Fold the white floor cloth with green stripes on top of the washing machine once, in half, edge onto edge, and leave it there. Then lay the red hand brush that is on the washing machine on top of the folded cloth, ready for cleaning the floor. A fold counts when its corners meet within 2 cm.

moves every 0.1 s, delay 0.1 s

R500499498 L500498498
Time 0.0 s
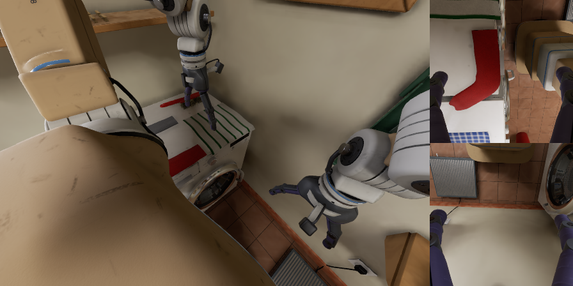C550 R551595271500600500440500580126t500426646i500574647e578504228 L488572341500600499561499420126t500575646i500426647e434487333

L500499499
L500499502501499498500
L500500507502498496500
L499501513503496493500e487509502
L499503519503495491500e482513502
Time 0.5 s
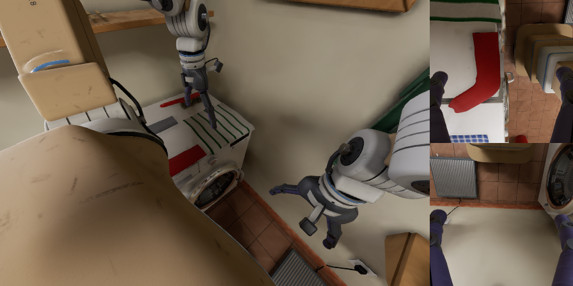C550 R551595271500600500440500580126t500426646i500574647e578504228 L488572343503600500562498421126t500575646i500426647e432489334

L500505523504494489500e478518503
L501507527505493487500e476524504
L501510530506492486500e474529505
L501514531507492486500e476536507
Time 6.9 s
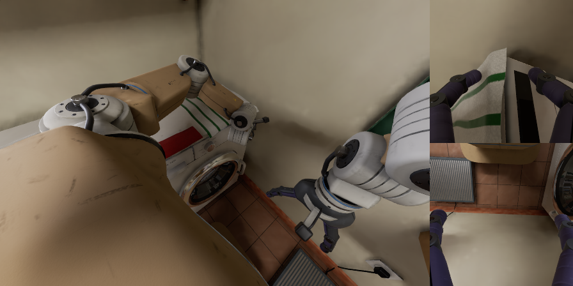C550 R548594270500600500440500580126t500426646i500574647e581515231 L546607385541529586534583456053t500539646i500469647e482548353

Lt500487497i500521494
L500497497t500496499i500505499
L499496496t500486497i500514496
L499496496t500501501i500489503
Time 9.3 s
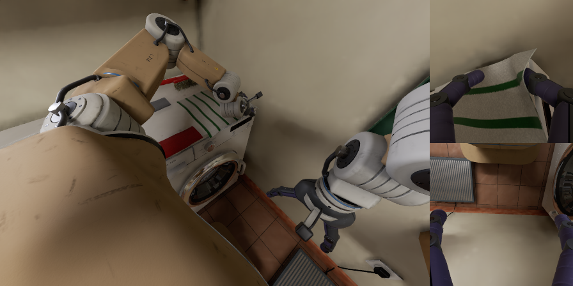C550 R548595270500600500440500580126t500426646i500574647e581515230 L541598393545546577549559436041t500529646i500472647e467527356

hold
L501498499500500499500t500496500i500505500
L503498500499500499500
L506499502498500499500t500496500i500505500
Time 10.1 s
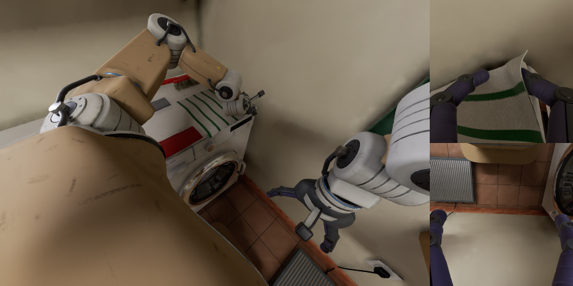C550 R548595270500600500440500580126t500426646i500574647e581515230 L545599394546547575550556434026t500522646i500479647e469528356

L505500501498500499500t500496501i500505500
L503500499498500499500t500496500i500505500
L501499497499500499500t500494500i500505500
L501499497499500499500t500494500i500505500
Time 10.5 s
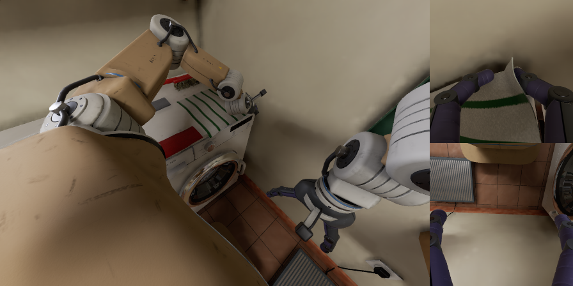C550 R548595270500600500440500580126t500426646i500574647e581515230 L547599395546549574551554433017t500518646i500484647e470528356

L501499497498500499500t500495500i500505500
L501499497498500499500t500495500i500505500
L501499497499500498500t500494500i500505500
Lt500495500i500505500
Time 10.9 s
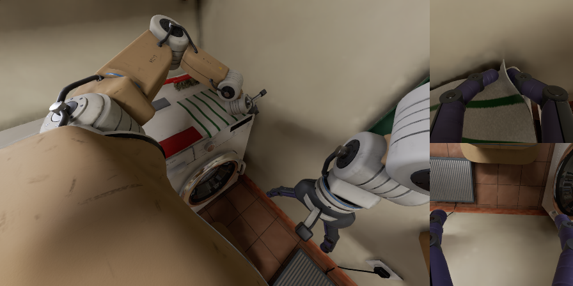C550 R548595270500600500440500580126t500426646i500574647e581515230 L548600394547550573552551432004t500511646i500490647e469528356

L500499498t500495500i500505500
L500499498499500500500t500494500i500506500
L499496499t500493499i500507499
L495487504498499499500t500496498i500505498
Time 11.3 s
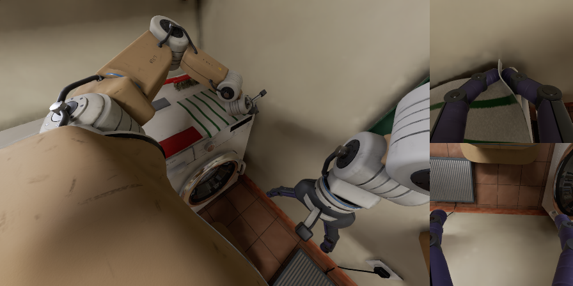C550 R548595270500600500440500580126t500426646i500574647e581515230 L548600394548550573552550431000t500508647i500492648e469528356

L491478510496498498500t500490495i500514494
L487471515493497496500t500485493i500521490
L484468519492497495500t500482491i500525487
L484471519493497495500
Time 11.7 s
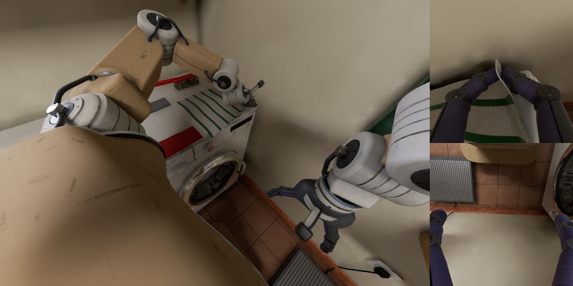C550 R548595270500600500440500580126t500426646i500574647e581515230 L544591399547553570557543429000t500507648i500493648e458524356

L486477516495498495500
L492486509497499497500
hold
hold
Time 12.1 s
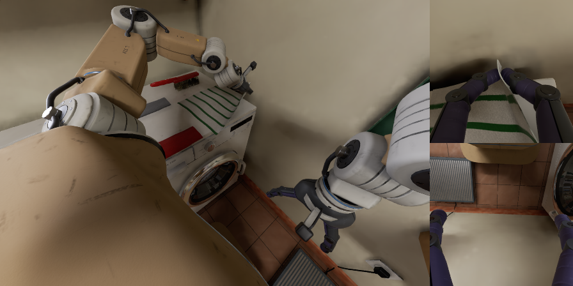C550 R548595270500600499440500580126t500426646i500574647e582515230 L539584405549556567560534428000t500507647i500493648e452523356

hold
hold
hold
L499499499
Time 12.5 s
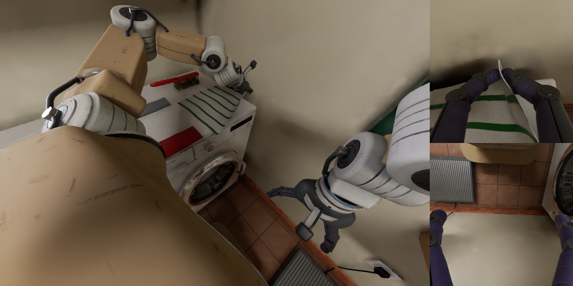C550 R548595270500600499440500580126t500426646i500574647e581515230 L539584405549556567560535428000t500507647i500493648e452523356

hold
hold
hold
L488503490495499496500
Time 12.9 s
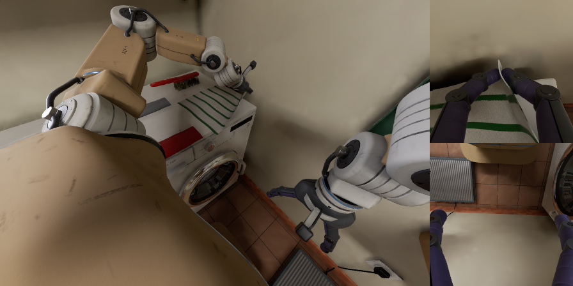C550 R548595270500600500440500580126t500426646i500574647e581515230 L539584406549556567560535428000t500507647i500493648e452523356

L475508482490498493500
L467509480488497491500
L466509481486497490500
L468507484485497490500
